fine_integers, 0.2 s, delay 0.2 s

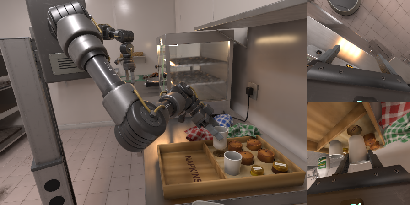R 513 -427 114, 49 -51 -71, 73 69 0, 54. L 416 324 225, 0 0 -100, 0 100 0, 110. Base. Camera 32 -913 456, 39 87 -30, 90 -43 -7
51320,-42703,11396,9445,21973,-3942,5422,41620,32410,22481,-18,31415,5,11000,0,0,0

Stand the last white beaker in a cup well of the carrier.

51307,-42671,9073,9422,21971,-3937,5265,41646,32471,22450,-16,31417,2,11000,1,0,0
